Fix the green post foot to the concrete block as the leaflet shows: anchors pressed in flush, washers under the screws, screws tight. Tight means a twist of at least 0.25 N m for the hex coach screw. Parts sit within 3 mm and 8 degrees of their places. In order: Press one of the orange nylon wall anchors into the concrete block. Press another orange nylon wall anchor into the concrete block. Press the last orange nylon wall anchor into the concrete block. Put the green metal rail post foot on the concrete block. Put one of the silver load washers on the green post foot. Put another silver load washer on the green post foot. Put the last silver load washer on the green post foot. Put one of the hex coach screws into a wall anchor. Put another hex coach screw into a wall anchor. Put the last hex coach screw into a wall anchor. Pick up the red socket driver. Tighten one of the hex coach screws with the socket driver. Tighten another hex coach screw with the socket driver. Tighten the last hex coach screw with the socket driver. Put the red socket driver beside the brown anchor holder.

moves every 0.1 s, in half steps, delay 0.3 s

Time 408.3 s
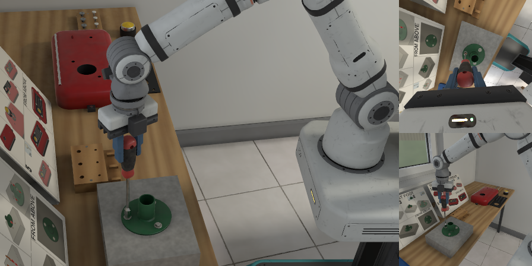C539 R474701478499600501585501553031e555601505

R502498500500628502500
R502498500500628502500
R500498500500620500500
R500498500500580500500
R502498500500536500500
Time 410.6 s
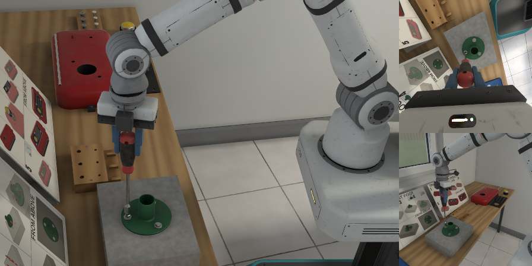C539 R474697478499600501600501503031e555601505

R500498500502374500500
R500498500502374500500
R502500500500374500500
R502498502500374500500
R500498502500374500500
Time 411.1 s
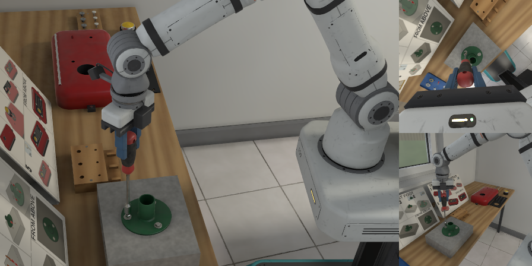C539 R474698478498600501543500590031e556601505

R500498500502374500500
R500500500502374500500
R500500500500374500500
R500498502500374500500
R500498502500374500500
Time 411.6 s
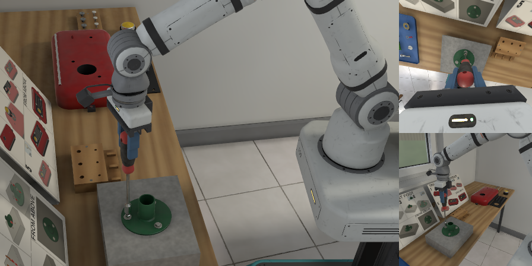C539 R474698478498600500439499579031e556601506

R500498500502374502500
R500500498502374502500
R500500500502374500500
R500500500500374500500
R500500500500376500500
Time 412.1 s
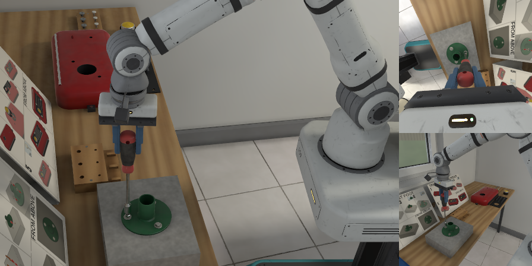C539 R474698478499600499402499482031e555601506

R500504500500384500500
R500510500502422500500
R500516500500468500500
R500512500500506500500
R500504500500528500500
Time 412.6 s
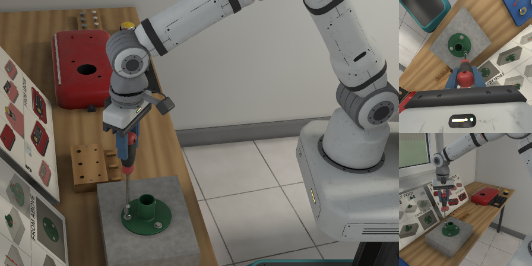C539 R474698478500600500459500409031e555601506

R500500500500566500500
R502498500500600502500
R502498500500624502500
R500498500500632500500
R500498500498634500500
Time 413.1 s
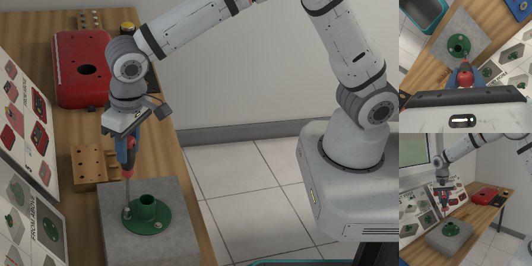C539 R474700478500600500445500416031e554602505

R500498502498634500500
R502498500498634502500
R502498500500632500500
R500498500500632500500
R500498500498632500500
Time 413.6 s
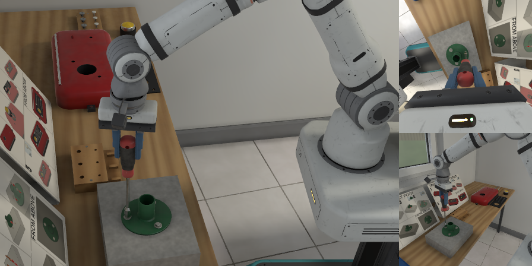C539 R474701478499600499401499510031e555601505

R502498500498634500500
R502498500500630500500
R500498500500628500500
R500498500498626500500
R500498500498626500500
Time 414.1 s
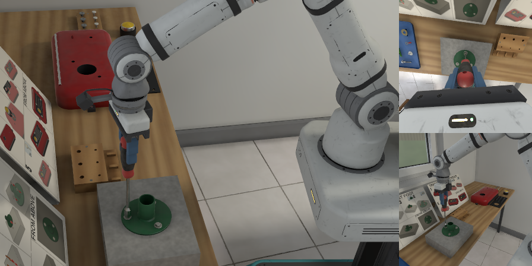C539 R474701478498600500467500594031e555601505

R500498500500628500500
R500498498500628500500
R500498500498628502500
R502498500498628502500
R500498500498628500500
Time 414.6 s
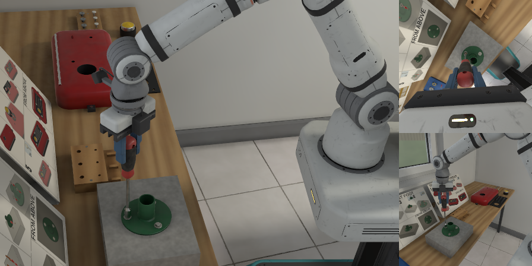C539 R474701477499600501569500572031e555601505

R500498500498626500500
R500498500498626500500
R500498500498628502500
R500498500500620500500
R500498500500578500500
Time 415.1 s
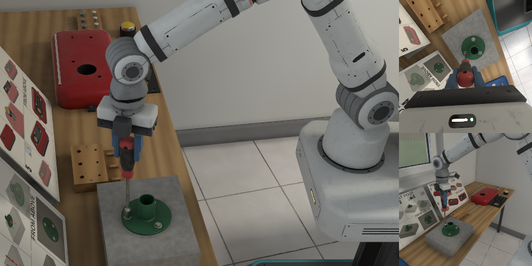C539 R474701478499600501596501471031e554602505

R500498500500532500500
R502498500500506502500
hold
R500498500
R500498500500494500500
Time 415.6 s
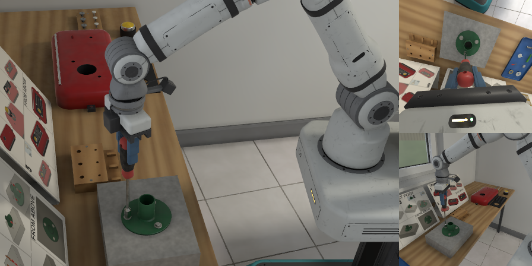C539 R474701478500600501556501417031e554602505

R500498500500482500500
R500492500500476500500
R500482500
R500480500500468500500
R502488500500426500500
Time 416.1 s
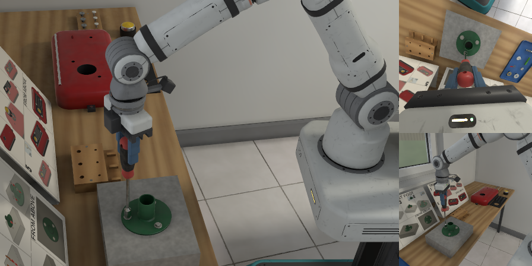C539 R474701478500600501562501422031e554602505

R502496500500390500500
R500500500500376500500
R500500500502374500500
R502500500502374500500
R502498500500374500500
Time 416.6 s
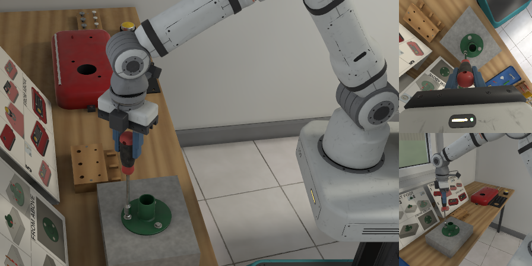C539 R474698478499600501591501459031e555601505

R502498500500374500500
R500498502500374500500
R500500500502374500500
R500498500502374500500
R502498500502374500500
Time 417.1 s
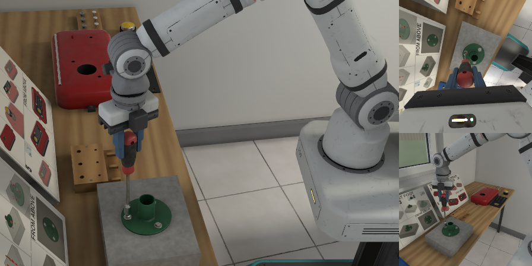C539 R474698478498600500578501562031e556601505

R500498500500374500500
R500500502500374500500
R500500502502374500500
R500498500502374500500
R500498498502374500500
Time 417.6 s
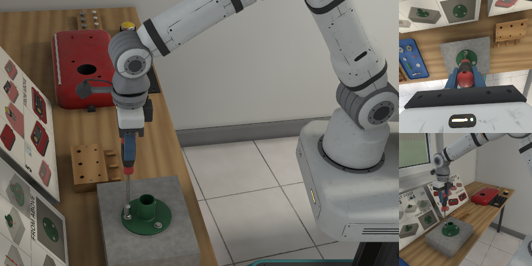C539 R474698478498600499470500595031e556601506

R500498500500376500500
R500500500500376500500
R500498500500374500500
R500500500502374500500
R500500500502374500500
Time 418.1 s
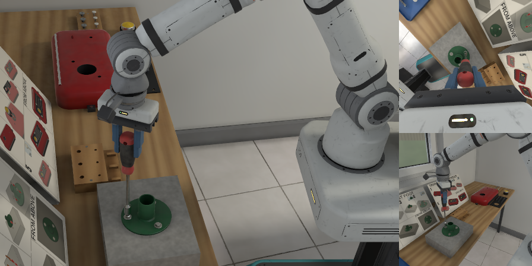C539 R474698478499600499401499517031e555601506

R500500500500374502500
R500502500500374500500
R500506500500400500500
R500514500500446500500
R500514500500490500500
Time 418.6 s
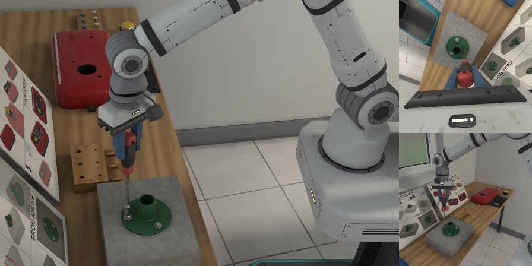C539 R474698478500600499440499420031e555601506

R502508502500516500500
R502502500500542500500
R502498500500576500500
R500498500500602500500
R500498500500612500500
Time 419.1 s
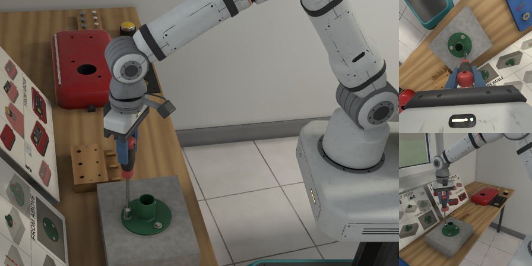C539 R474701478500600500463500407031e554602505

R500498500500614500500
R502498500500614500500
R502498500500614500500
R502498500500614500500
R500498500500614500500
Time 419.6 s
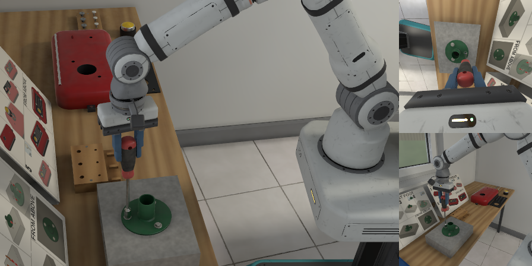C539 R474701478499600499408499461031e554602505

R500498500498614500500
R500498500498614500500
R502498500500614500500
R502498500500590500500
R502498500500548500500
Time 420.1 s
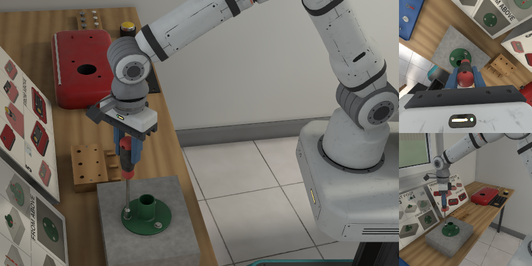C539 R474701478499600499423499563031e554601505

hold
hold
hold
R500498500500540500500
R500498500500570500500
R500498500500560500500
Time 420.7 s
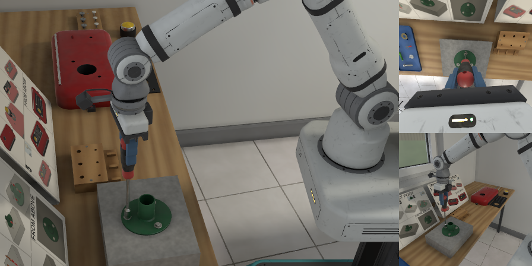C539 R474701478498600500462499592031e555601505

R502498500500532500500
R502498500500516502500
hold
hold
R500498500500510500500
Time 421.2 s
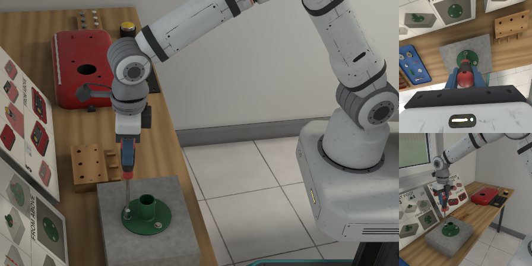C539 R474701478498600500491500600031e555601505

hold
hold
R502498500500538502500
R504498501500564502500
R504498501500556502500
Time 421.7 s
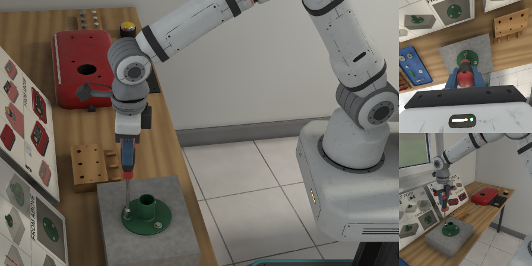C539 R474701478498600500493499600031e555601505

hold
hold
hold
R500498500500500500500
R500494502500490500500
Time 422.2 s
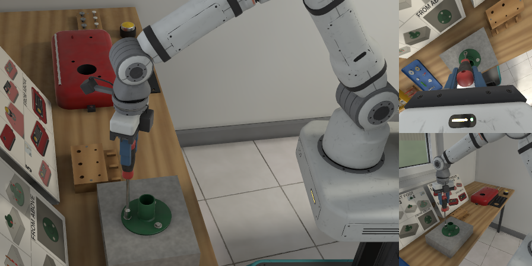C539 R474701478497600500519500598032e555601505

R500472502500488500500
R500450502502496500500
R497456505502524502500
R491480512500552502500
R483498529498568500500
R482500545500572500500
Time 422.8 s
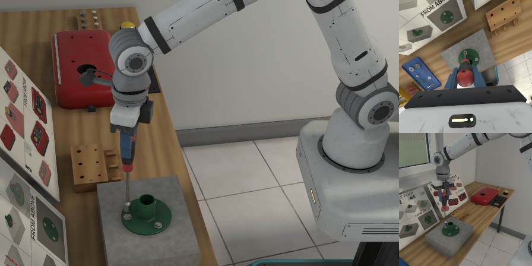C539 R474695478497600501516499599032e557600506

R491500559500574500500
R505498569500576502500
R523498571500574500500
R535500565500574500500
R535504547500572500500
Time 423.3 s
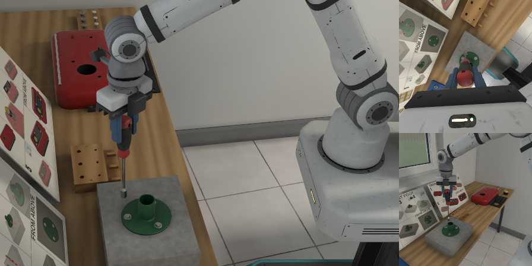C539 R471694488498600502569500572032e556600509

R531506527500564500500
R519512506506540501500
R508516490510516502500
R503522476514502501500
R504526472516500501500
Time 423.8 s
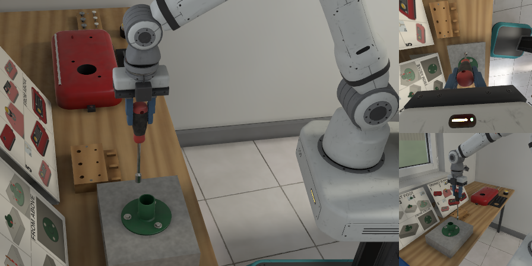C539 R479695500498600502598501520032e562596515

R505526479512500503500
R503522488506500501500
R502520498502500500500
R500520500
hold
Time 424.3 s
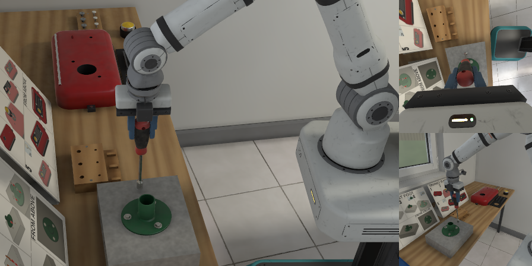C539 R480701495496599514599501517032e560597510

R500508500
hold
hold
R500510500486500497500
R500512498473500494500
R501512496460500493500
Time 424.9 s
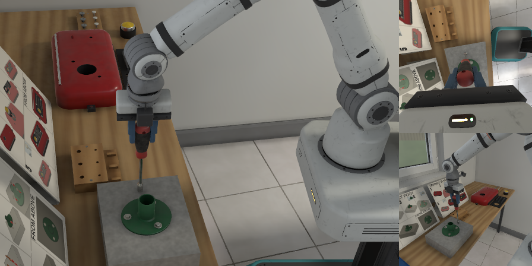C539 R480703495497599514599501517032e559598509

R504512493459498491500
R501512494461500491500
R501512494461500491500
R499512494459500493500
R502512492457500493500
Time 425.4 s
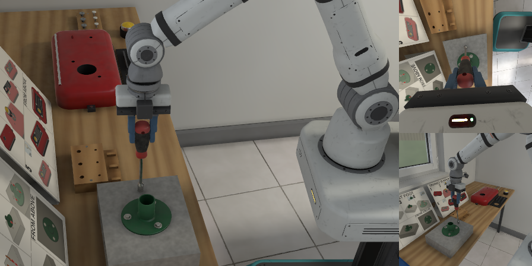C539 R480703495500600494598501518032e559597514

R500512492459500493500
R500512492460500493500
R500514492460500493500
R499514494460500493500
R499514494460500493500
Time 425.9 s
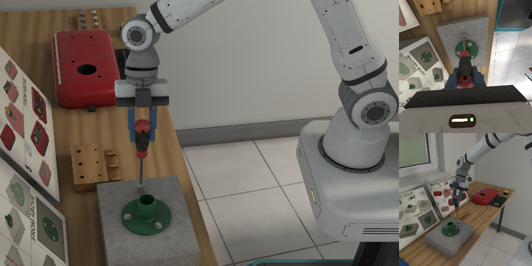C539 R480703494505595468599501517032e556599520

R500514492459500493500
R500514492459500493500
R500514492460498493500
R500514492460498493500
R500514492462500494500
